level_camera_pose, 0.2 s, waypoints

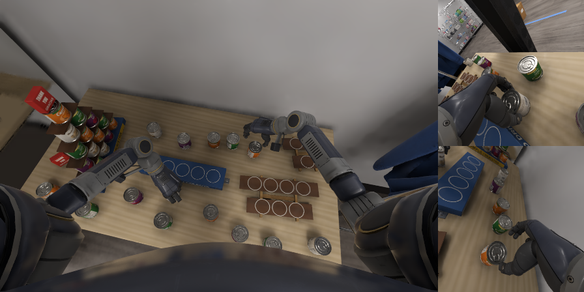R 154 721 395, 0 100 0, -83 0 56, 68, tips 15 6 124, 23 89 125, 6 88 125, -10 40 66, -21 39 60. L -191 764 183, 0 100 0, -68 0 74, 52, tips 15 -12 124, 24 -79 125, 6 -79 126, -10 -40 66, -22 -39 60. Base. Head 0 63. Camera 811, 0 89 45, 100 0 0
R539680349500600500417500556068t500500500i500500500m500500500r500500500l500500500 L452691296500600500432500574052t500500500i500500500m500500500r500500500l500500500 B500500500 E500500

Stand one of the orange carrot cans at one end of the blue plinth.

R539680344500600500417500556068l500500499 L452687296501600500432500573035t503464491i498515497m500515495r500500497l501500497 B500499500
